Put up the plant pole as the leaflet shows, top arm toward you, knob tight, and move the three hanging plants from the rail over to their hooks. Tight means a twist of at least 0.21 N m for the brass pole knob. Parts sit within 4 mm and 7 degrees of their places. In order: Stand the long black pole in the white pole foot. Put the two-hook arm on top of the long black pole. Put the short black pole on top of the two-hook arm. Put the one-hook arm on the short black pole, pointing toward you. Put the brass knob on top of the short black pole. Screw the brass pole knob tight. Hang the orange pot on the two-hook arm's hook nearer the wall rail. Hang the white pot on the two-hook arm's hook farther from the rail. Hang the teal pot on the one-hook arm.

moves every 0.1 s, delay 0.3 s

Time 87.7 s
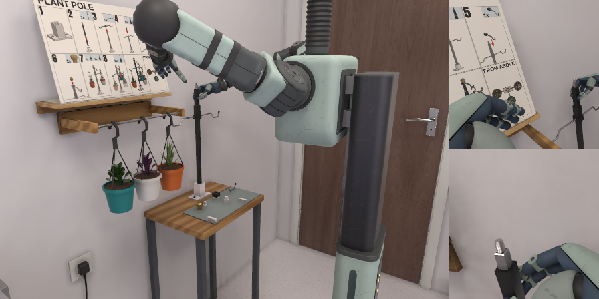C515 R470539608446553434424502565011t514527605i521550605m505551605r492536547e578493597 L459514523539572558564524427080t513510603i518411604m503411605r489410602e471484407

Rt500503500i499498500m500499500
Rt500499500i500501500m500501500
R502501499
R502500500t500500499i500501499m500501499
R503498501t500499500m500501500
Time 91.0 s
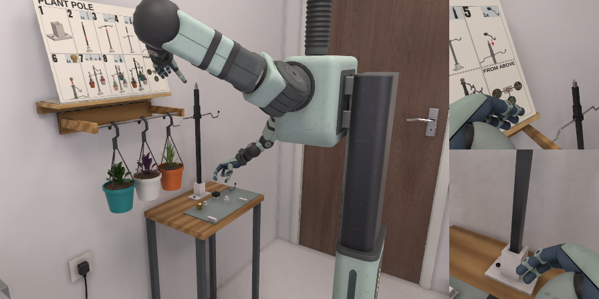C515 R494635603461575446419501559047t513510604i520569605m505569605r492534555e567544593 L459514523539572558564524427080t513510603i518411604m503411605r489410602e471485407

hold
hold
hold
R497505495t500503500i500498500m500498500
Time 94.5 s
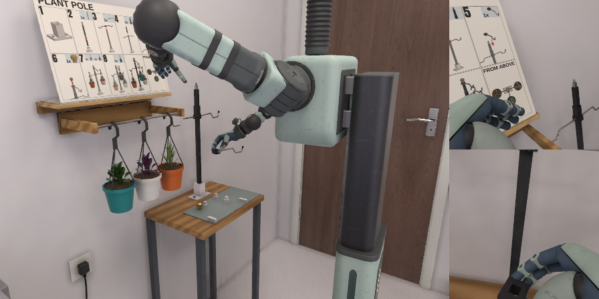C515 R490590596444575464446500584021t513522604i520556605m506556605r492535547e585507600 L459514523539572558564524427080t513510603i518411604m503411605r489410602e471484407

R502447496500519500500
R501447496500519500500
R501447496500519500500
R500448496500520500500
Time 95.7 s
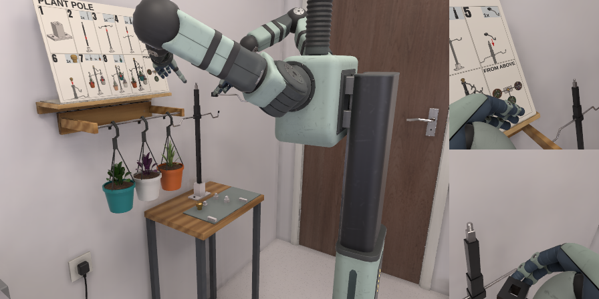C515 R489529595435574516523500597021t513522604i520556605m506556605r492536546e565460569 L459514523539572558564524427080t513510603i518411604m503411605r489410602e471485407

R481477509500518499500e462501459
R476484514500515499500e460512471
R473493518500511500500
R476500518500506500500
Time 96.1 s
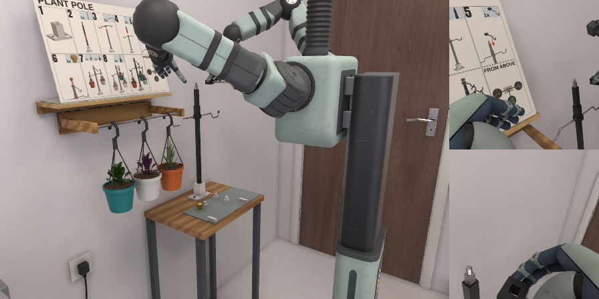C515 R483518598443575532549500587021t513522604i520556605m506556605r492536546e552455550 L459513523539572558564524427080t513510603i518411604m503411605r489410602e471484407

R482504515
R492503509
hold
hold
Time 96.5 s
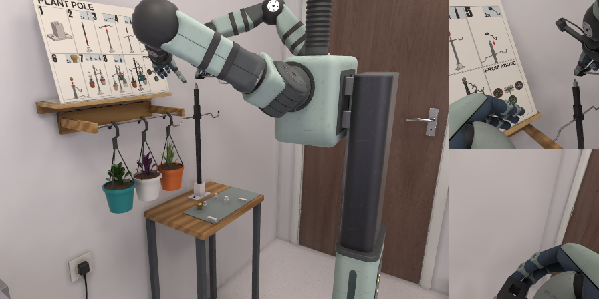C515 R472516605448576539560500580021t513522604i520556605m506556605r492536546e539463546 L458514523539571558564524427080t513510603i518411604m503411605r489410602e471485407

hold
hold
hold
R501501502
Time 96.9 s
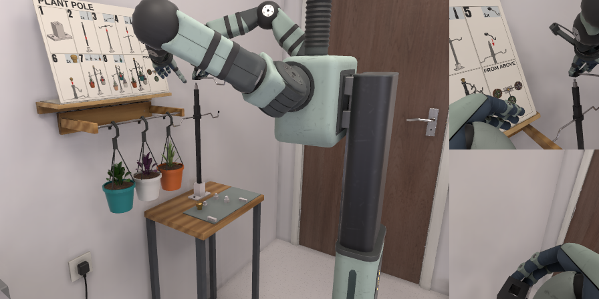C515 R471516606448576539560500580021t513522604i520556605m506556605r492536546e539464547 L459513523539572558564524427080t513510603i518411604m503411605r489410602e471485407

R502501502
hold
hold
hold
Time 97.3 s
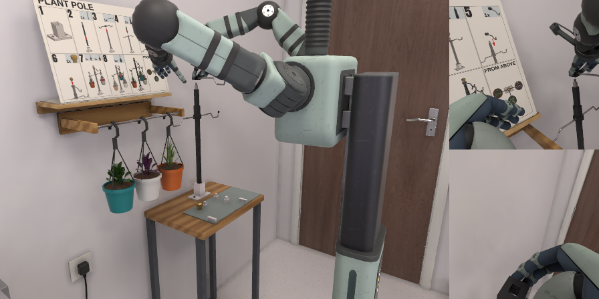C515 R470517607448576539560500580021t513522604i520556605m506556605r492536546e539464547 L459514523539571558564524427080t513510603i518411604m503411605r489410602e471485407

hold
R501501501499500500500
R501503502498499499500
R501504503497499498500t502514496m499494498
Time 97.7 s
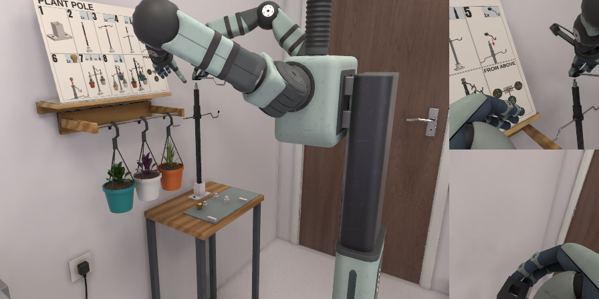C515 R470517607448576539560500580021t513522604i520556605m506556605r492536546e539464547 L459514523539571558564524427080t513510603i518411604m503411605r489410602e471485407

R501504502497500498500
R501505501498500499500
R502505501
R502505500
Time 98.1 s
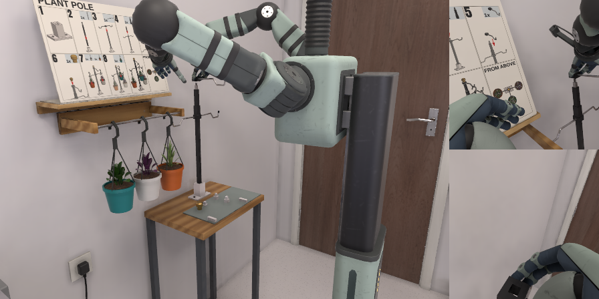C515 R470518607449578536559501581021t513522604i520556605m505556605r492536546e538465548 L459514523539572558564524427080t513510603i518411604m503411605r489410602e471485407

R502505500
R502506500
R502506500
R502506500
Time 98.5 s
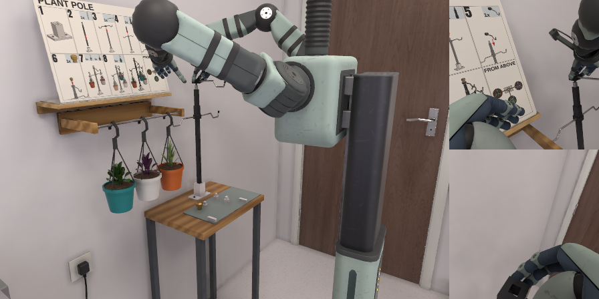C515 R470521607450579536559501581021t513522604i520556605m505556605r492536546e537466549 L459514523539572558564524427080t513510603i518411604m503411605r489410602e471485407

R502505500
R502505500
R502505500
R502505500
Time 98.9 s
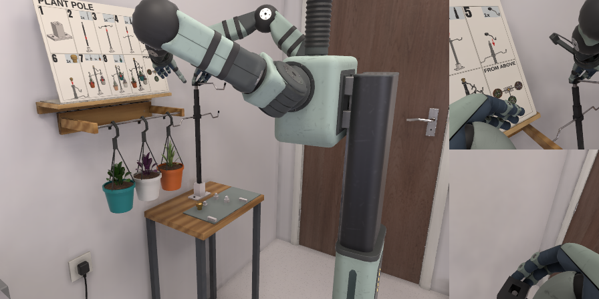C515 R470523607450579536559501581021t513522604i520556605m505556605r492536546e537467549 L459514523539571558564524427080t513510603i518411604m503411605r489410602e471485407

R502504500
R502504500
R502503500
R502503500t500514496
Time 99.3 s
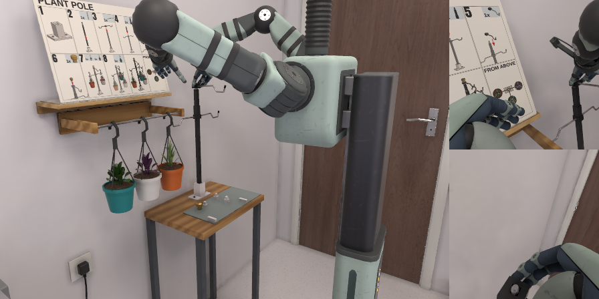C515 R470526607450579536559501581021t513522604i520556605m505556605r492536546e536467550 L459514523539571558564524427080t513510603i518411604m503411605r489410602e471485407

R502503500
hold
hold
R502500501
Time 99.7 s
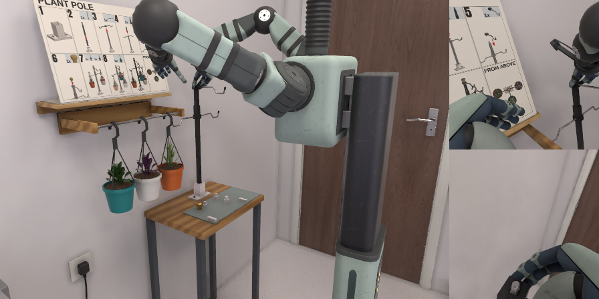C515 R470526607449578536559501581021t513522604i520556605m505556605r492536546e536468550 L459514523539571558564524427080t513510603i518411604m503411605r489410602e471485407

hold
hold
hold
R502500500
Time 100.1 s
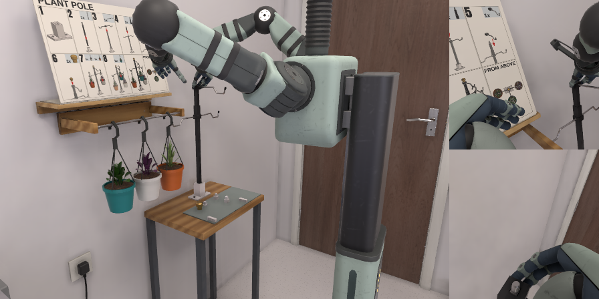C515 R470526607449579536559501581021t513522604i520556605m505556605r492536546e536468550 L459514523539571558564524427080t513510603i518411604m503411605r489410602e471485407

hold
Rt500508498i499496499m500497499
R502500500t500501500i500499500m500499500
R502499500t500499500i500501500m500501500
hold
R502499500t500500499i500501500m500501500
R503499500t500499500i500501500m500501500
R505495498t500496500i500505500m500504500
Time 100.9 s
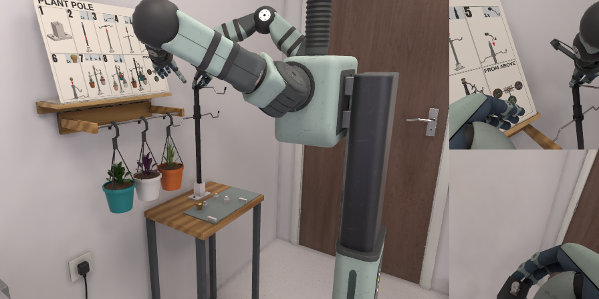C515 R470526607450579536559501581024t513520604i520557605m505557605r492536546e536467550 L459514523539571558564524427080t513510603i518411604m503411605r489410602e471485407

R509488495t500492500i500508500m500508500r500499504
R514481490500499499500t500490500i500511500m500510500
R519477483500495498500t500491500i500509500m500510500r500499504
R520479476501491496500r500499505
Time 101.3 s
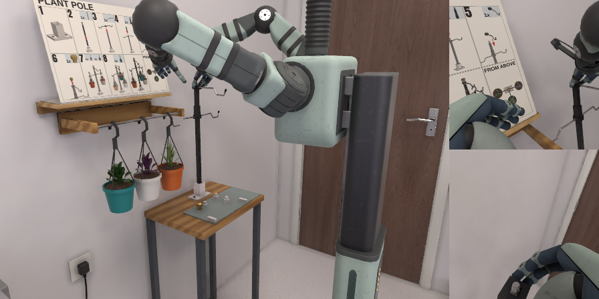C515 R471525607450579536559501581029t513518604i520560605m505560605r492536547e538466549 L459514523539571558564524427080t513510603i518411604m503411605r489410602e471485407

R517488473502486494500r500499505
R512497473502483493500
R508502474502482493500
R507504474502482492500
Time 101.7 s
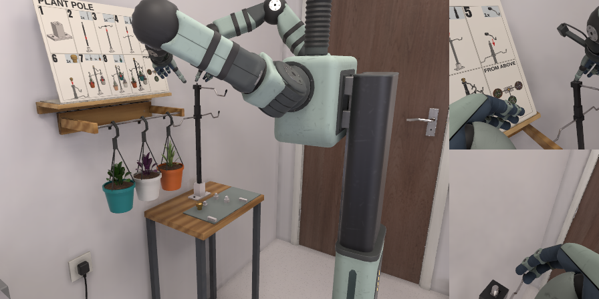C515 R477517599450580532552498586049t513509604i520570605m505570605r492534552e548457546 L459514523539571558564524427080t513510603i518411604m503411605r489410602e471485407

R507504474502482492500
R508504474502482492500
R508506474502482493500
R507509476502482493500
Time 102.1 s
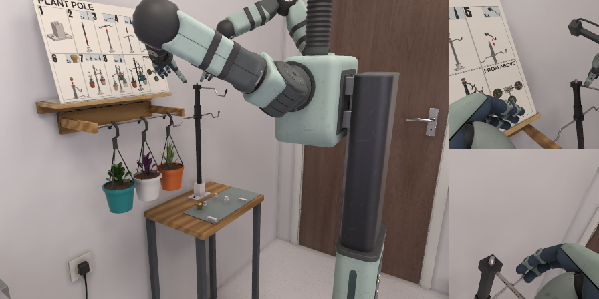C515 R480518587452585522527490596050t513508604i520570605m505571605r492534555e556452545 L459514523539571558564524427080t513510603i518411604m503411605r489410602e471485407

R506513478502483492500
R504517481502483492500
R503520483502482493500
R502525485502482493500
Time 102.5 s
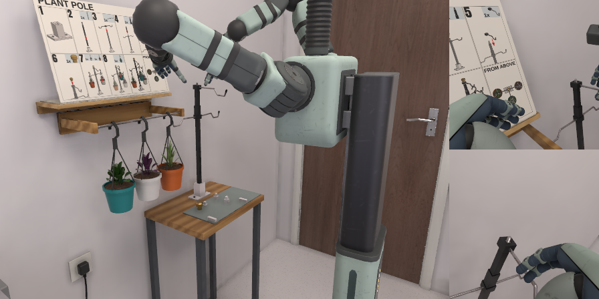C515 R483521576457589513501485599050t513508604i520570605m505571605r492534555e561450544 L459513523539571558564524427080t513510603i518411604m503411605r489410602e471485407

R501532488502482492500
R499539491502482492500
R496546496502482493500
R494552499502482493500
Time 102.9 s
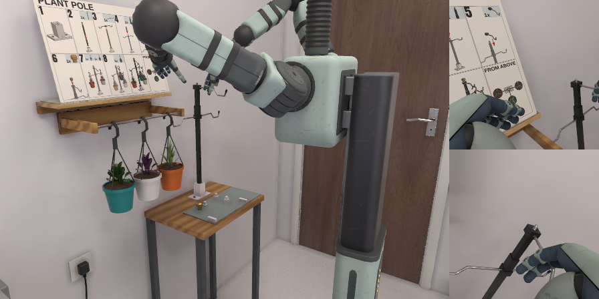C515 R484531569464593507474483595050t513508604i520570605m505571605r492534555e560451547 L459514523539571558564524427080t513510603i518411604m503411605r489410602e471485407

R494556501502482493500
R494556501502483493500e470532524
R494556501502483493500
R494556501502483493500
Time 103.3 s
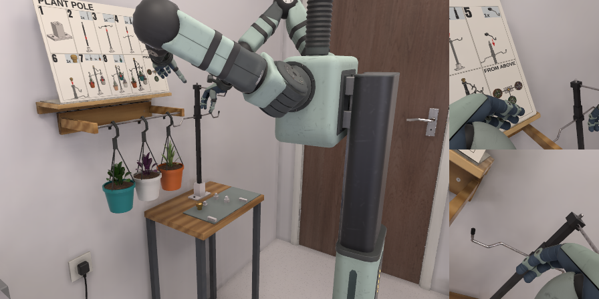C515 R482551567474597502449485584050t513508604i520570605m505571605r492534555e549459554 L459514523539572558564524427080t513510603i518411604m503411605r489410602e471485407

R494555501502482493500
R494555501502482493500
R494556501503483493500
R494556500503483493500
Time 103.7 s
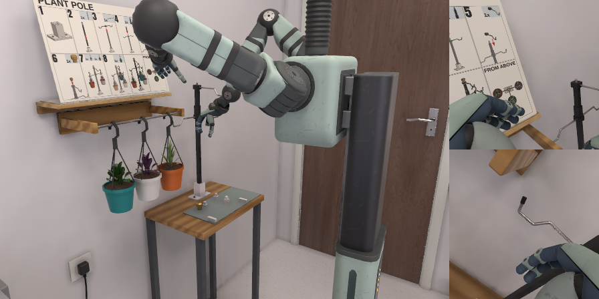C515 R479575568485599500428489569050t513508604i520570605m505571605r492534555e538474563 L459514523539572558564524427080t513510603i518411604m503411605r489410602e471485407

R493556500502482493500
R493556500502482493500
R494556500502482493500
R494554500502483494500
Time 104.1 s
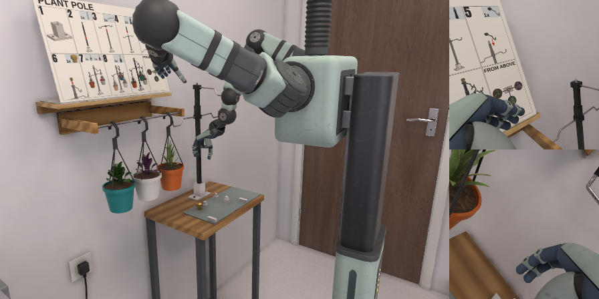C515 R476599568495600501413495548050t513508604i520570605m505571605r492534555e529492567 L459514523539572558564524427080t513510603i518411604m503411605r489410602e471485407

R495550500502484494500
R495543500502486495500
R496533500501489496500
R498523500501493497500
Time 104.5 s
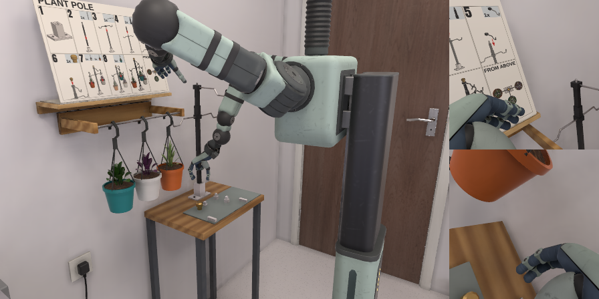C515 R473622568505600504403504525050t513508604i520570605m505571605r492534555e523511565 L459514523539572558564524427080t513510603i518411604m503411605r489410602e471485407

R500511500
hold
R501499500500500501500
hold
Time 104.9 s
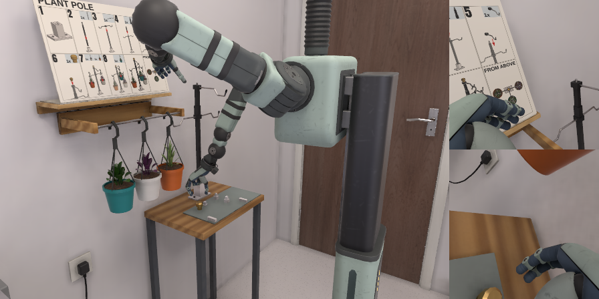C515 R471635568510599507401509511050t513508604i520570605m505571605r492534555e522521563 L459514523539572558564524427080t513510603i518411604m503411605r489410602e471485407

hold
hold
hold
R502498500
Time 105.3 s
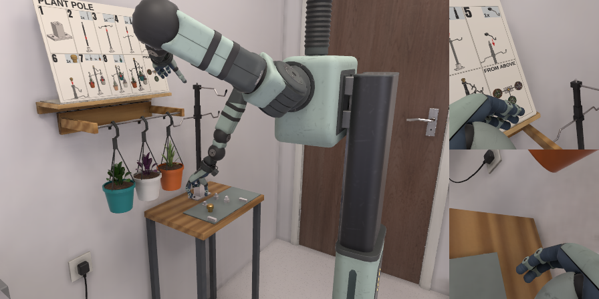C515 R471635568510599507401509511050t513508604i520570605m505571605r492534555e522521563 L459514523539571558564524427080t513510603i518411604m503411605r489410602e471485407

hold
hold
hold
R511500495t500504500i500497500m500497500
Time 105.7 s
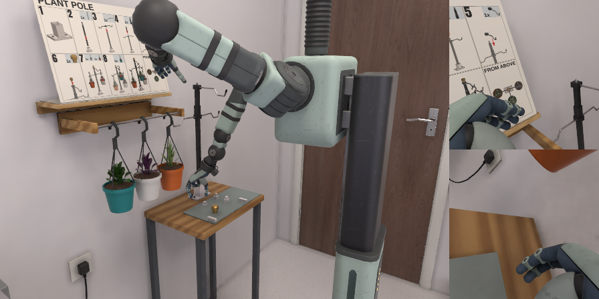C515 R471635568510599507401509511050t513508604i520570605m505571605r492534555e522521563 L459514523539571558564524427080t513510603i518411604m503411605r489410602e471485407

R523502490t500506500i500495500m500495500
R531503486t500505500
R533504485t500504500i500499500m500498500
R529511488t500508499i499497499m500497499r500500499
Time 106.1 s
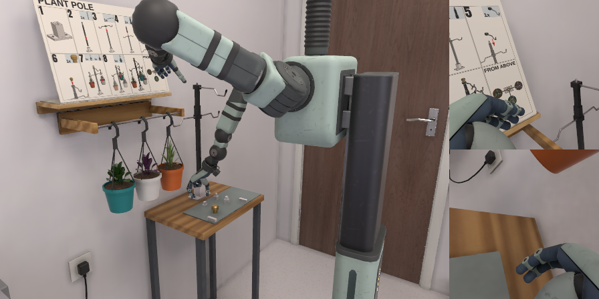C515 R475635566510599507401509511045t513511604i520568605m505569605r492534555e522520564 L459514523539571558564524427080t513510603i518411604m503411605r489410602e471485407

R523520492501500500500t499500500i500499500m500499500r500500501
R515524497t500499500
R507521500500500500500r500500501
R503513501
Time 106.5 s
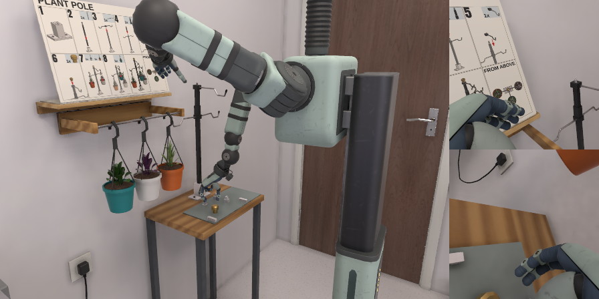C515 R487640561509599508401509511035t513517604i520564605m505565605r492534555e523522564 L459513523539571558564524427080t513510603i518411604m503411605r489410602e471485407

hold
hold
hold
Rt500501500i500498500m500498500
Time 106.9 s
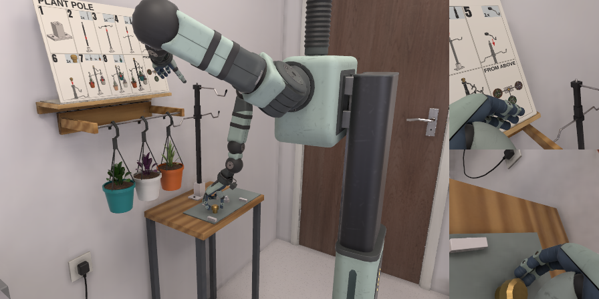C515 R488646561510599508401509511039t513514604i520565605m505565605r492534556e523528564 L459514523539572558564524427080t513510603i518411604m503411605r489410602e471485407

R500499500t500505500i500495500m500495500
Ri500495500
Ri500494500m501495500
Rt500504500i500494500m501495500
Ri500494500m500495500
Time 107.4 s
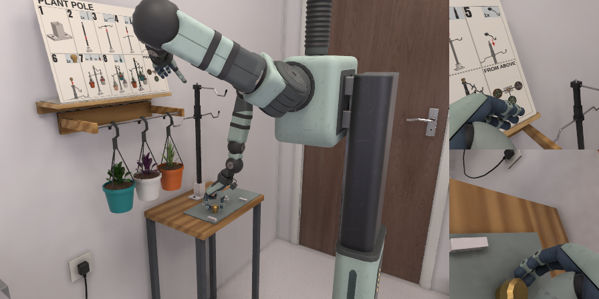C515 R488646561510599508401509511034t513516604i520562605m505563605r492534556e523528564 L459514523539571558564524427080t513510603i518411604m503411605r489410602e471485407

Rt500504500i500499500m500495500
Rt500502499i499498499m500499499
Rt500508498i499496498m500497498r500500498
Rt501513497i499493498m500495497
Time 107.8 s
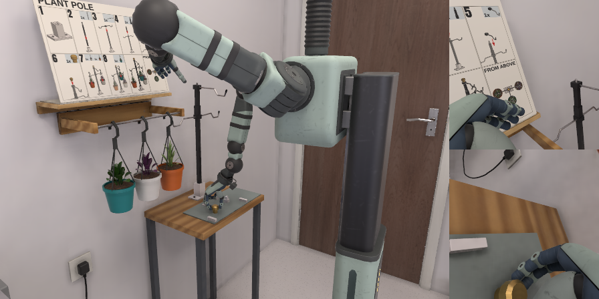C515 R488646561510599508401509511026t513519605i520557606m505557606r492534556e523528564 L459514523539571558564524427080t513510603i518411604m503411605r489410602e471485407

Rt501514497i499493498m500494498r500500497
hold
Ri499493498m499493498r500500498
Rr500500498
Rt501513497r500500498e502502503
